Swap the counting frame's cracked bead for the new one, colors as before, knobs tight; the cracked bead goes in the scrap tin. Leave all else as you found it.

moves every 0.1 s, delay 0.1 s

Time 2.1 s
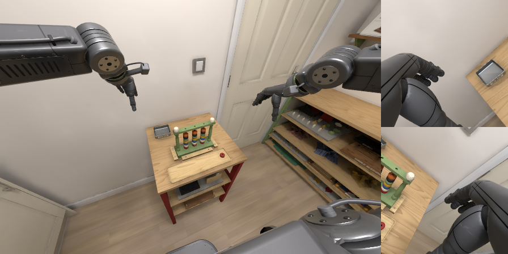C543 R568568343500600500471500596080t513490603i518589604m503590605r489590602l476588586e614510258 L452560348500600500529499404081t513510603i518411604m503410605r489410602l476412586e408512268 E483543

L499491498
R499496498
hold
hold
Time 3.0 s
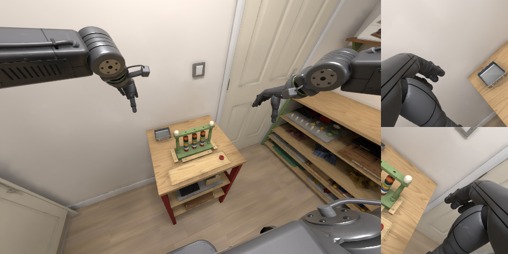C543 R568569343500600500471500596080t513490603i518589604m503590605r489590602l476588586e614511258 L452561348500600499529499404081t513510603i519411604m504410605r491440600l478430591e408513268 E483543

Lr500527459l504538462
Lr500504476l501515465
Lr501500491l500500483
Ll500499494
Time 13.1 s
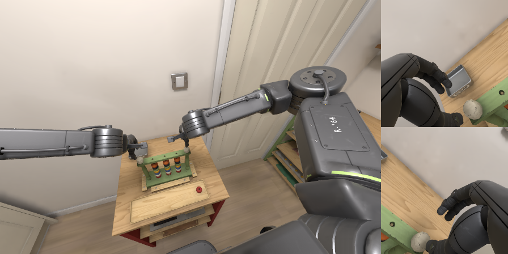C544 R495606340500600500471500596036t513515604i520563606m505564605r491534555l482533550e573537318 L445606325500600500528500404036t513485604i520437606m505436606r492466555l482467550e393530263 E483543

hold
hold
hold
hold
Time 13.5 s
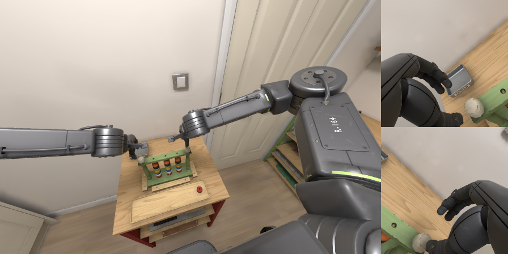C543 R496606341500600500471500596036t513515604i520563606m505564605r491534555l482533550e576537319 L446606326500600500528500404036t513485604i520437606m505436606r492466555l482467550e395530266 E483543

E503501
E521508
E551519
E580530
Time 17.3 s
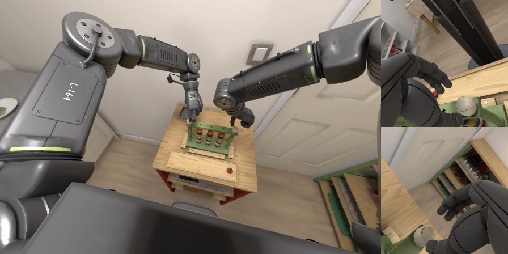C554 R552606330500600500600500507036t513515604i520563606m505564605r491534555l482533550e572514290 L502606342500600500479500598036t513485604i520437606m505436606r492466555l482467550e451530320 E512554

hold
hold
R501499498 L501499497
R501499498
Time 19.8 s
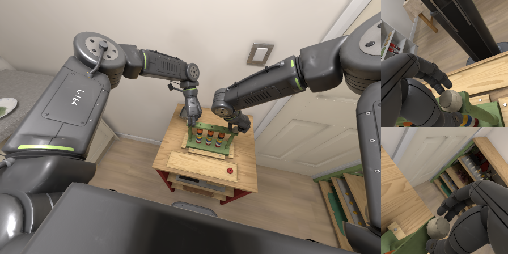C554 R552615329500600500600500507029t513518604i520559606m505560605r491534555l482533550e571520293 L501615341500600500479500598028t513482605i520441606m505441606r492466555l482467550e449538322 E512554

Rt500504500i500495500m500495500 Lt500495500m500505500
Rt500504500m500496500
Rt500502499m500499499 Lt500496499i499504499m500503499
Rt500506499i499496499m500498499r500500499l501500499 Lt501490498i499507498m500505498r500500498l500500498
Rt501510497i499494498m500497498r500500497l501500498 Lt501485496i499509497m500507497l501500498
R500499499500488500500 L499500499500488500500t501486496r500500497e488508501
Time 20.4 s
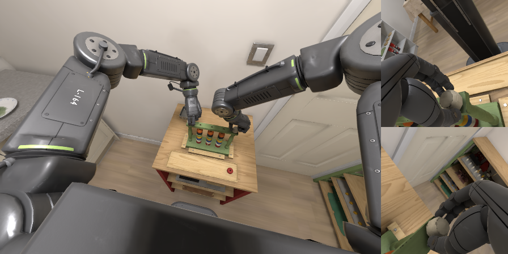C554 R552615329500600500600500507023t513521604i520556606m505557605r491534555l482533550e571520293 L501615341500600500479500598022t513479605i520444606m505444606r492466554l482467549e449538322 E512554

R500500499500467500500t501511497i499493498m500495499l501500498 L499500499500467500500t501485496i499510498m499508497l501499498e464515499
R500499499500448500500r500500498l501500498e533499489 L499500498500449500500r500500498e443521495
R499499499500439500500t500512497r500500498e547503485 L499499498500439499500t503485496r500500498l500500498e436520489
R499499499500436501500t500514497i499492498r500500498l500500498e561514480 L500499499500435499500r500500498l500500498
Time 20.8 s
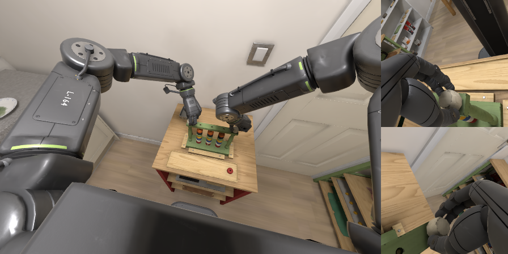C554 R552615330500600500588500547022t513521604i520556605m505556605r492533552l483533547e580518289 L501615341499600500442499581021t511478604i521445606m505444605r492466552l483466547e433543321 E512554

R499500498500435501500t500515496m500495498r500500498l500500498e571525473 L501499500500434499500
R500500498500436501500i499491498m500494498r500500498e576537465 L500499500501436499500t504485496r500500498l500500498e467480485
R501500498501438501500r500500498l500500498e572543459 L501499499501438499500
R501499499502445501500r500501498l500501498e556538461 L501499498501445498500t503487497i497509497m500506498r500499498l500499498
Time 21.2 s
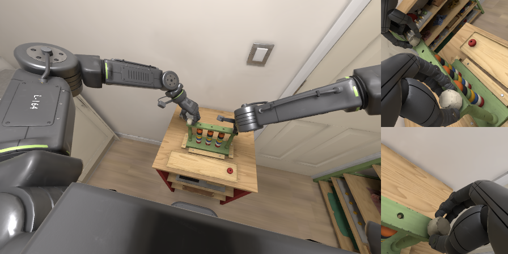C554 R551615330500600498529502596021t512522604i521556606m505556605r492533550l482533545e604529279 L501615342498600501401498515021t512478604i521445606m505445605r492466550l482467545e420536316 E512554

R501499499502459500500e537529470 L500499498500459498500e528442494
R502499500501471500500e522519480 L499499498499472498500t503487497i498507498m501504499e522465496
R501499500501479501500e513513487 L499499498499479499500r500499499l500499499
R500500500500481501500e511509489 L499499498499481500500
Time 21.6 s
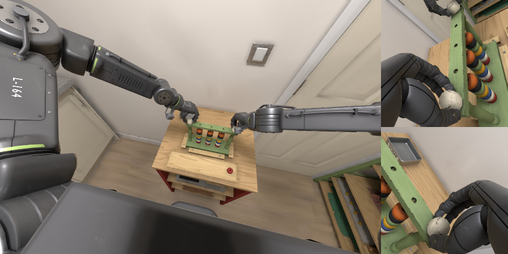C554 R552614330500600500480500598021t513522604i521556606m505556605r492534548l482534543e614536270 L501615342500600500405500467021t512479605i520445606m505445605r492465548l482466543e427521314 E512554

R500500499500482500500i498491497r500501499l500501499e509507491 L500499498500481500500m500505498
R500500499500482500500t500512497i498492497m500495498 L500499499501480500500t503489497r499499499
R500500499500479500500t500514497m500494498 L500499499501477500500i499507498m500505498
R500500498499472500500 L500499499501472500500t504490498m500504498
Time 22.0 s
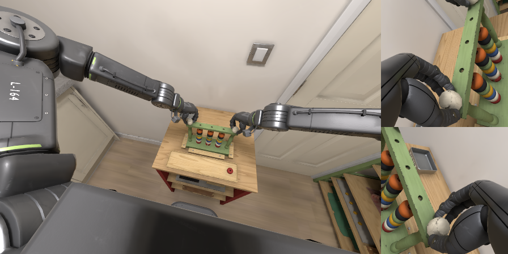C554 R552615329500600500458500591021t513522604i520555605m505556605r492535547l482535543e616537267 L501615341499600500416499446021t512479604i520445606m505445605r491464547l482465542e421530314 E512554

R500500498499467500500t500510498i499494499m500496499r499501500e491480506 L500499499501467499500t504487497m500505498e499520504
R501500500500464500500t500511497i499493498e497498503 L500499500501463499500t504484496i498509497m500506498
R500500501501460500500t501513496i499492498m500494498e507531499 L500499500500459500500
R500500500501455501500t501514496i498491498 L501499499500454500500
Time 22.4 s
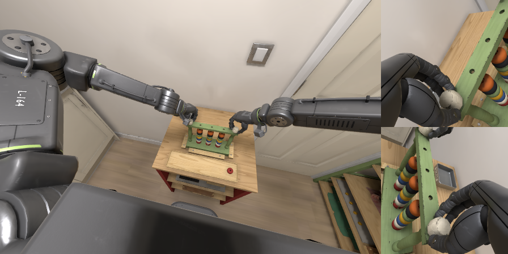C554 R552615330501600499426502567021t513522604i521555605m505556605r491536547l482535542e616536268 L501615341500600500443500418021t513479604i521445606m506445605r491464547l482465542e422536316 E512554

R501500498500449501500t500515496 L501499499500449500500e536506514
R500500498500443501500 L501499499500443500500e552491513
R499500498499438501500 L500499499500439501500e568475509
R499500498499435501500 L500499499500436501500e579463501
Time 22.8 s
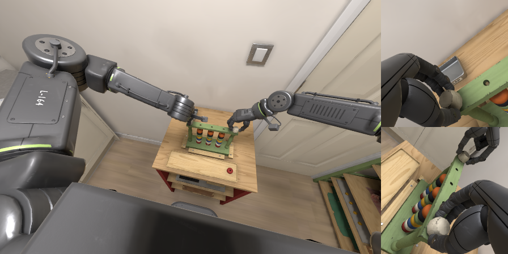C554 R552615330502600500401502511021t514522604i520555606m505556605r491536547l482535542e614549273 L501615342501600499503499400021t512479604i520445606m506445605r491464547l482465542e438534320 E512554

R499500498499435501500e462508539 L500499499500436502500e579464494
R498500498499438501500e454489541 L500499499501438501500e573470488
R498500498499444500500e445464540 L500498499501444501500e558483488
R499499499499462499500e455464529 L500498499500461501500
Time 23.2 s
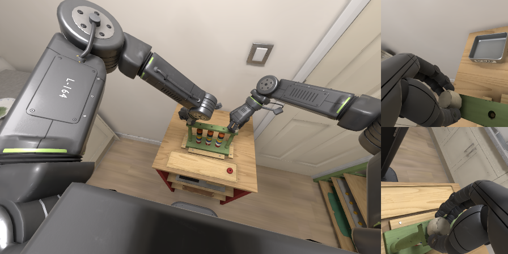C554 R552615330499600500421500439021t513521604i520555606m505555605r491536547l482535542e599546286 L501615341500600500571500430021t512479604i520445605m506445605r491464547l482465542e462523317 E512554

R499499499500481499500
Lt505484495m499508497
hold
Rt498516496m501496499
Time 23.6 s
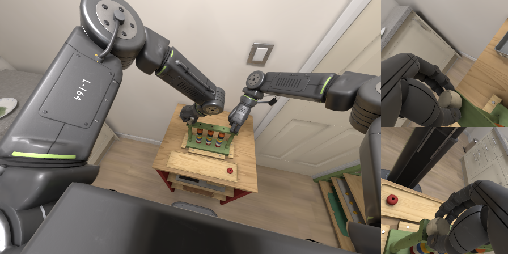C554 R552615330499600500438500422021t514521604i520555606m505555605r491536547l482535542e593540289 L501615341500600499586500450021t513478604i520445605m505444605r491464547l482465542e466523316 E512554

Rt498512497i499494498m500497499 Lt502489497i499507498m500506498
R499499498499501499500t500504499i500498499m500499499 L499498499500502499500t500496499i499503499m500502499
R499499499499506499500t501499500i500501500m499500500 L499498499500507499500t500501500i500499500m500499500
R499499498500525500500t501498500m500501500 L499498500500525500500t500501500i500499500m500499500e494489497
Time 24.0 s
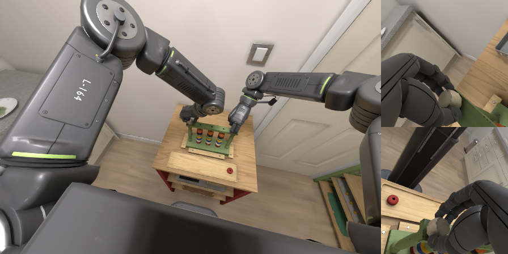C554 R552615330500600500437500422022t514521604i520556606m505556605r491536547l482535542e593540289 L501615341500600499586500448022t513479604i520444606m505444606r491464547l482465542e465522316 E512554

R499499498500544500500t500498500i499502500m500502500e536509476 L499498499500544500500t500502500i500499500m500498500e480489499
R500499498500558500500t500498500i500502500m500503500e548518465 L499499498500558500500t500502500i500498500m500498500e461496503
R501499498500563500500t500495500i500507500m500506500r500499501l500500501 L500499497500563500500t499504500i500493500m500494500r500501501l500500501e446506506
R500498499501565500500t499495500i500507500r500499504 L500500498500564500500t499505500m501494500l501502502e433518507
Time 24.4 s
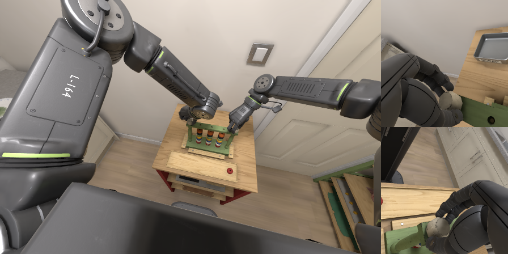C554 R551615330501600500407501464027t514518605i520558606m504558605r491536547l482535542e606543279 L501614342499600499548500412027t514482604i520442606m505441606r491464547l482465542e454520317 E512554

R499498499501564500500t499497500m501504500r500499503l500499503e528488467 L499500498500563499500t499503500r500501505l500501503e422532505
R498498499501559501500t499500500i500501499r500499506l501498505e520487474 L497500499500558499500l501502505e423538500
R497498499501552501500 L497499499501552499500e432538494
R498498500501546502500l500500503e490460499 L498499500501546499500r501502503l500500503e447531491
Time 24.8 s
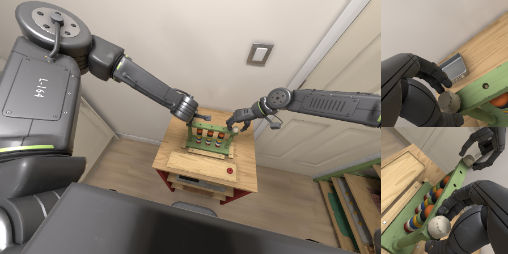C554 R552615330502600500408502538036t513515605i520564605m505563605r491534552l482533547e614537270 L502615341499600499476499403036t513485604i520436606m505436606r491465551l482467547e429531318 E512554

R499498499501539502500r500500502l500500501e481456506 L498500500501539499500r500501503l500500502e462522490
R499498497500532502500l500500501 L498500500501533499500e474515492
R498499497499528501500e501500499 L499500500500530499500
R499500498500528500500l501500501 L500500499500528500500r500500501l501500501e487503495
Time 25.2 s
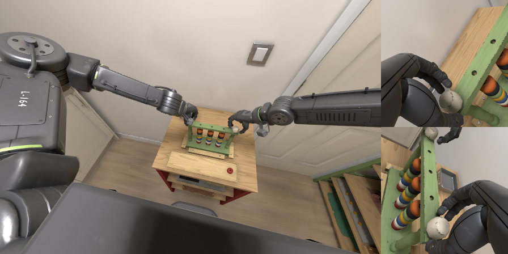C554 R552614329500600499434501575035t513515605i520563605m505563605r491534555l482533549e611527270 L502615341499600500434500425037t513485604i520436606m506436606r491467554l482467549e419536315 E512554

R501500500501531500500 L500500499500531500500
R501499500501536500500e506524501 L500500498499535500500e502489499
R500498500501539500500l500500501 L499499500500537500500e502496500
R499498500501542500500 L500498501501540499500
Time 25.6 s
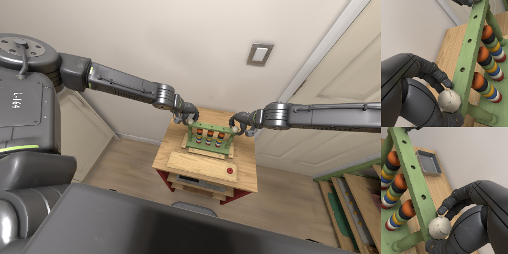C554 R552615329500600499468501595035t513515605i520563605m505563605r491534555l482533549e614535270 L501615341499600499410498456037t513485604i520436606m506436606r492467555l482467550e417534314 E512554

R499498500501545500500 L500499501501544499500
R499499500501547500500e480508525 L500499499500548499500
R499500499500553500500e467497533 L500499498499554499500
R499501499500558500500e452481539 L500499497499559499500
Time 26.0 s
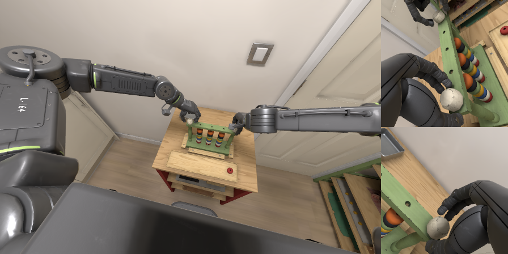C554 R552614330499600500523500597035t513515605i520563605m505563605r491534555l482533550e608538278 L501615342498600501400498508037t513485604i520436606m506436606r492467555l482467550e418546315 E512554

R499500499500562499500e437466540 L501499497499563499500
R500499499500563499500e429461535 L501499498499564499500e548514517
R500498498500561499500e430464526 L501499498500561499500e554499516
R501498498500557499500e436471518 L501499497500557500500e562474513
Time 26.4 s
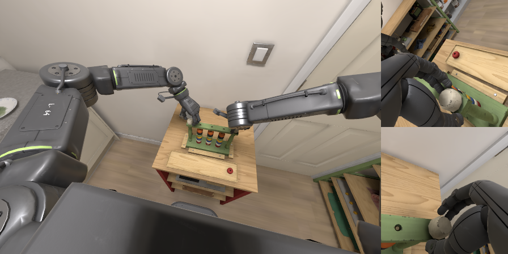C554 R552615329499600500583501556035t513515605i520563605m505563605r491534555l482533550e586526290 L501615341500600500433500574037t513485604i520436606m506436606r492467555l482467550e432551320 E512554

R501498498499548499500e448480512 L501499498501547501500e565457507
R500498499500530500500 L500497500501529501500e547462502
R500498499500514500500 L499497501501513501500
hold
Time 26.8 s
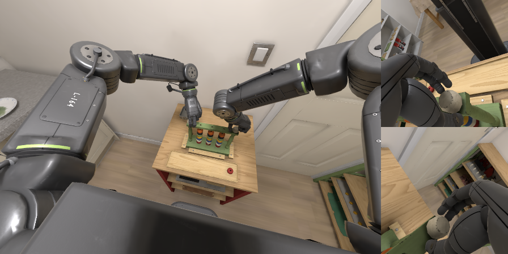C554 R552615329500600501600500508035t513515605i520563605m505563605r491534555l482533550e573521293 L502615341501600499478501597037t513485604i520436606m506436606r492467555l482467550e448539322 E512554

hold
hold
hold
Rt500502500i500499500m500499500 Lt500498500i499503500m500502500
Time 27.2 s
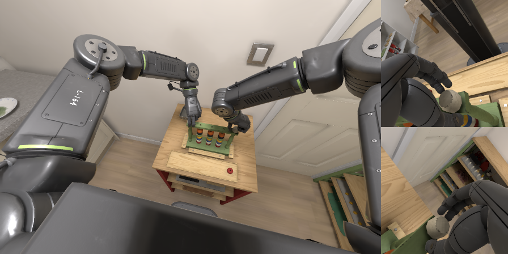C554 R552614329500600500600500507035t513515605i520563605m505563605r491534555l482533550e573521293 L501615341500600500479500598037t513485604i520436606m506436606r492467555l482467550e449539322 E512554

Rt500505500i500496500m500495500 Lt500495500i499506500m500506500
Rt500505500 Lt500495500
Rt500505500i500496500m500495500 Lt500495500i500506500m500506500
Rt500504500i500496500m500495500 Lt500496500m500505500
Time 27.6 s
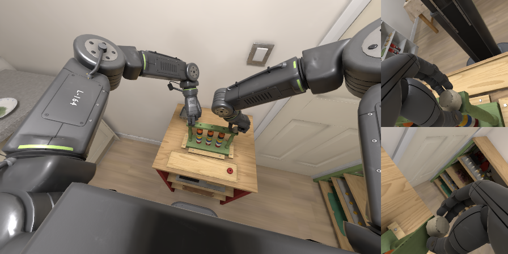C554 R552614329500600500600500507026t513520605i520559605m505559605r491534555l482533550e572521293 L501615341500600500479500598026t513481605i520442606m506441606r492467555l482467550e448539322 E512554

Rt499504500 Lt500496500i500501500m500501500
Rt500501500i500501501m500499500 Lt500498499i500503499m500503499
Rt500507498i499498500m500498499r500500499l500500499 Lt500492498i499506498m500505498r500499499l500500499
Rt501513497i499495499m500495498r500500497l500500498 Lt501487496i499509497m499508496r500500497l500500498
Rt501515496i499493498m500493497l501500498 Lt501487497m499508497
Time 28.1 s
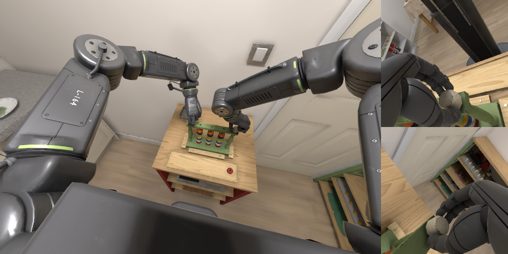C554 R552614329500600500600500507022t513523604i520558606m505557605r491534554l482533549e572521293 L501615341500600500479500598022t513478604i520444605m505443605r492466554l482467549e448539322 E512554

R500499499500498500500t501513496l501500498 L500499499500499500500t501486496i499509498m500508497r500500498l501500498
R501499499500482500500t501514496i499492498m499491497r500500498l501501498 L500499499501482500500r500500498l501500498e482507500
R501499499500461500500r500500498 L500500499501461500500r500500498e458514497
R500499499500444500500r500500498l500500498e528492487 L499500498500444500500r500500498l500500498e441518493
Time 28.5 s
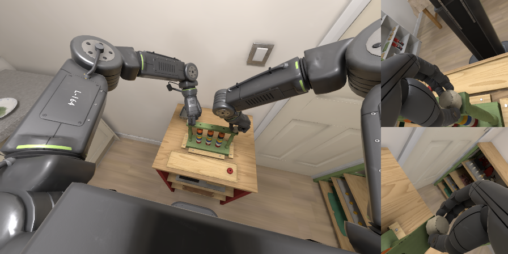C554 R552614330500600500597500526021t514523604i519557605m505555605r491534552l482534547e574519291 L501615341500600501461499592021t512478604i520445605m506444605r492467551l483467547e442541322 E512554

R499500498500437500500t500515496m500494498r500500498l500500498e540497483 L499499498500437499500
R499500499500435500500e558512478 L500499499500435499500t503486496i499507498r500500498l500500498e446503485
R499500499500436500500r500501498l500500498e571529472 L500499500500435499500
R499500499501438501500e575539465 L500499500500437499500e470480485
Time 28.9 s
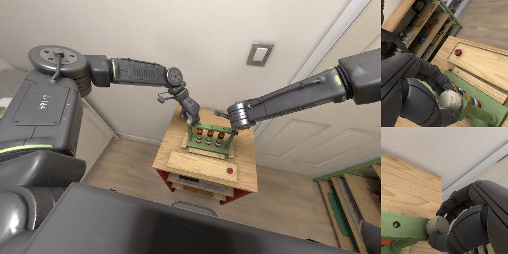C554 R552614330500600499550501587021t513523604i519558605m505556605r492534549l482534545e593522284 L501615342498600500408498538021t512478604i520445605m506444605r492467549l482467545e423541318 E512554

R500500499501441501500e567542461 L501499500501440499500r500499499l500499499
R501499499501450501500m500492498r500501498l500501499e550535465 L502499498501450498500e519443493
R501499500501463500500e532525474 L500499498500463498500e530446495
R500499500501474500500e519516483 L499499498499474498500t502485496m499505498r500499499l500499499e522467497
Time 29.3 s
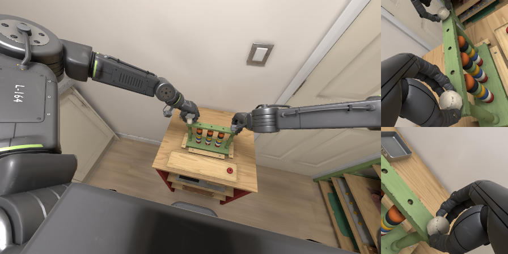C554 R552614330500600499489501599021t512523604i519557605m505556605r492535547l482534543e611534273 L501615342499600501403499476021t512479604i520446605m506445605r492466548l482466544e425525314 E512554

R500500500501479500500e511511489 L499499498499480499500
R499500500501481501500e509508490 L500499498500481500500e488513501
R499500499500481501500e506507493 L500499499500481500500t504485496m500506498r499499499
R499500499500482500500 L500499499501480500500
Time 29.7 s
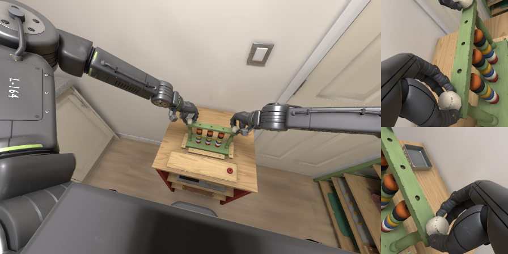C554 R552614330500600500465500594021t513522605i519557605m505555605r492535547l482535543e615537268 L501615341499600500412499453021t511479604i520445605m505444605r492465547l482465543e424525314 E512554

R499500498500478500500 L500499499501477500500
R499500498500471500500 L500499499501471500500
R500500499500466500500e493486505 L500499500500466499500
R500500500500464500500e501510502 L500499500500462499500
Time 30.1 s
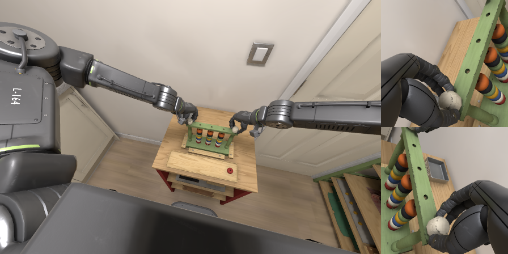C554 R552614329500600499436501577021t513523605i519557605m504555605r492535547l482535543e614532268 L501614341500600500431499428021t512479604i520445605m505445605r491465547l482465543e420534315 E512554

R500501501500459500500e509540499 L500499500501457500500
R500500499500454501500 L501499499501453500500
R500500498500448501500i500494499r500501500l500501500 L501499499500448500500e540503514
R500500498500442501500 L500500499500442500500t505485496i498508498r500499500e556486513
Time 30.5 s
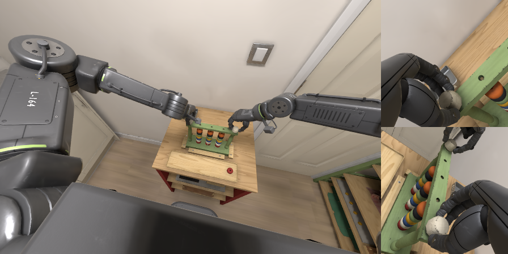C554 R552615330501600499406501535021t513522605i520557605m504555605r492536547l482535543e616545269 L501615342501600500479500402021t512478604i520445605m505444605r491465547l482465543e427538319 E512554

R499500498500437501500 L500500499500438501500e572470508
R499500498499434501500e467516537 L500499499500435502500e580462500
R499500497499435501500e460504539 L500499499500436502500e579464492
R498500497499438501500e452483541 L500499499500438502500e570473488
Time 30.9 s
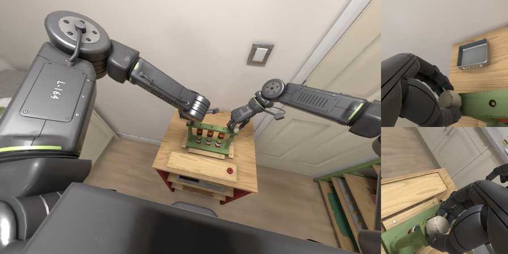C554 R552614330500600500409500459021t513523605i520557605m504555605r492536547l481535543e607551280 L501615341501600499552499415021t513478604i519445605m505444605r491464547l482465543e452526319 E512554

R499500497499447500500e446461538 L500498499501446501500e554484488
R500499498500466499500e458464527 L500498499501465501500
R500499499500484498500
Rt499516495m501494497 L500499498
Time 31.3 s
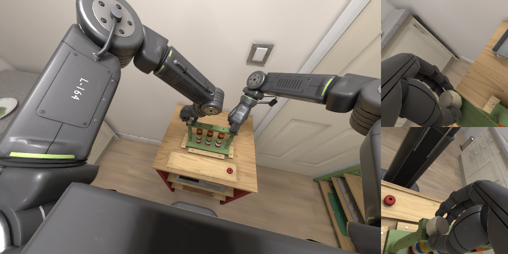C554 R552614330499600500437500422021t513522605i520557605m504555605r492536547l481535543e593540289 L501615341500600500586500449021t514478604i519445605m505445605r491464547l482465543e466522316 E512554

L500499498499499500500
Lt501485496
L500499498
hold
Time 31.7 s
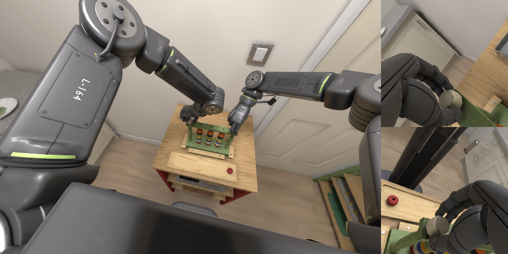C554 R552615330500600500438500421021t512523604i521557605m505556605r492536547l481535543e592540289 L501615341500600500586500450021t514478604i519444606m505444605r491464547l482465543e466522316 E512554

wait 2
R500499497
L500499498
hold
Rt502515495i498494498 Lt500486496m500506498
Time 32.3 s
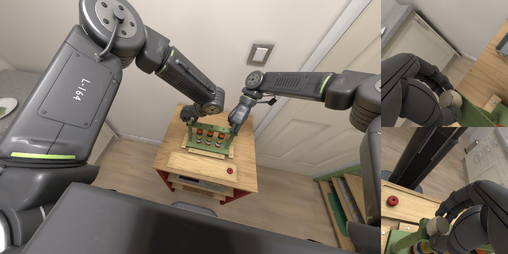C555 R552614329500600500438500421021t512523604i520557605m505556605r492536547l481535543e593540289 L501615341500600499586500450021t514478604i519444606m505444605r491464547l482465543e466522316 E512554

Rt501512497i498495499m500494498
Rt501510498i499496499m500495498 Lt500487497i499508498m500505499
R500499499500501500500t500504499i500498499m500498499 L500499498500501500500t500494499i500504499m500502499
R501499499500504500500t500501500i501500500m500501500 L500499498500504500500t501500500i500499500m500500499
R501499499500519500500t500499500i500501500 L500499498500519500500t500501500m500499500
R501500498501539500500t500499500i500502500m500501500e531507480 L500499498500539500500t500502500i499499500m500499500
R500500498501555500500t500498500i500502500m500502500e546516468 L500499498500555500500t499502500i500498500m500498500e467494502
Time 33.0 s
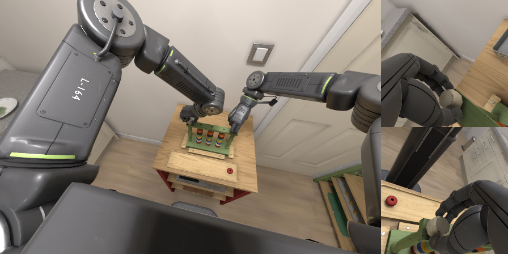C555 R552614329501600499428500430024t512521605i520559605m505558605r492536547l481535543e597540286 L501615341500600499579500439024t514479604i520442606m505443605r491464547l482465543e464520315 E512554

R500499498500562500500t500496500i500504500m500503500e548517461 L500499498500562500500t500504500i500497500m500496500e451502505
R500498499500564501500t501494500i500504500m500506500r500498502l501498502 L500499498500564500500t499505500i500493499m500493500r500502502l500500502e436515508
R499498500501565501500r500499503l500499502 L499500498500564499500i500495499r500501503l500501503e424529506
R498498500501561501500t501497500m500503500r500498506l500499503e521484472 L498499499500559499500t499502500i500497500m500498500r500502506l501502505e423537502
